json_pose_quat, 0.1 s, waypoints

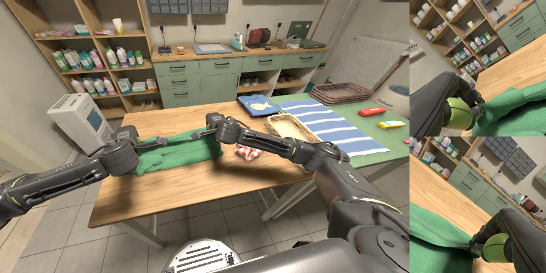R 560 -137 44, 39 -1 -92, 92 1 39, 0, tips 13 43 125, 21 50 126, 1 51 126, -13 47 121, -28 49 109. L 502 165 81, 42 11 -90, -87 -23 -43, 0, tips 15 -49 120, 21 -59 126, 3 -55 124, -12 -51 122, -28 -54 109. Base. Head -12 45. Camera 102 -17 472, 69 -15 -71, -21 -98 0
{"right": {"position": [0.560, -0.137, 0.044], "rotation": [0.144, 0.689, 0.697, 0.138], "gripper": 0.000, "thumb": [0.013, 0.043, 0.125], "index": [0.021, 0.050, 0.126], "middle": [0.001, 0.051, 0.126], "ring": [-0.013, 0.047, 0.121], "little": [-0.028, 0.049, 0.109]}, "left": {"position": [0.502, 0.165, 0.081], "rotation": [0.175, -0.771, 0.597, -0.136], "gripper": 0.000, "thumb": [0.015, -0.049, 0.120], "index": [0.021, -0.059, 0.126], "middle": [0.003, -0.055, 0.124], "ring": [-0.012, -0.051, 0.122], "little": [-0.028, -0.054, 0.109]}, "base": [0.000, 0.000, 0.000], "head": [-0.209, 0.785]}

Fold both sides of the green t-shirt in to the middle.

{"right": {"position": [0.556, -0.137, 0.038], "rotation": [0.145, 0.689, 0.696, 0.139], "thumb": [0.020, 0.080, 0.106], "index": [0.019, 0.030, 0.116], "middle": [0.005, 0.039, 0.120]}, "left": {"position": [0.494, 0.165, 0.069], "rotation": [0.187, -0.779, 0.582, -0.139], "thumb": [0.019, -0.070, 0.108], "index": [0.020, -0.039, 0.117], "middle": [0.004, -0.048, 0.121], "ring": [-0.012, -0.052, 0.122]}, "head": [-0.218, 0.785]}
